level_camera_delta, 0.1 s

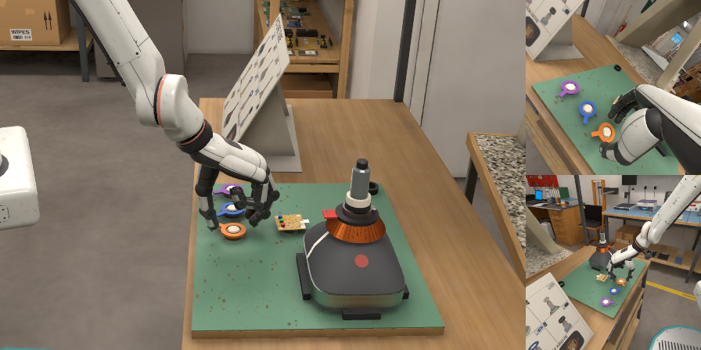R -37 660 1092, -1 100 0, 92 1 39, 55, tips 22 28 177, 33 105 178, 9 105 178, -14 57 94, -30 55 85. Base. Camera 720, 1 46 89, 100 -3 0

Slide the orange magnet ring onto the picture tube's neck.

R501507500t500499500r500501499l501499499
